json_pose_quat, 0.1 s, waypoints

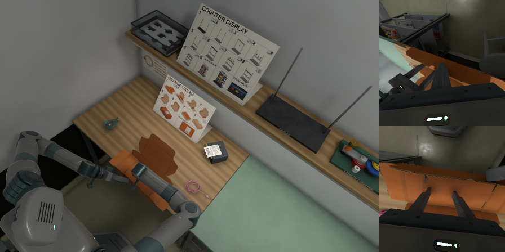R 533 44 837, 21 0 -98, 1 100 0, 70. L 445 139 873, 51 -50 -70, -1 81 -59, 0. Base. Camera 145 -397 2308, 49 30 -82, 64 -76 11
{"right": {"position": [0.533, 0.044, 0.837], "rotation": [0.104, 0.003, 0.995, -0.002], "gripper": 0.070}, "left": {"position": [0.445, 0.139, 0.873], "rotation": [0.250, -0.089, 0.918, -0.296], "gripper": 0.000}, "base": [0.000, 0.000, 0.000]}

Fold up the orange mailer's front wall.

{"right": {"position": [0.532, 0.042, 0.825], "rotation": [0.103, -0.001, 0.995, -0.008]}, "left": {"position": [0.490, 0.141, 0.859], "rotation": [0.264, -0.093, 0.914, -0.295], "gripper": 0.003}, "base": [0.000, 0.001, 0.000]}
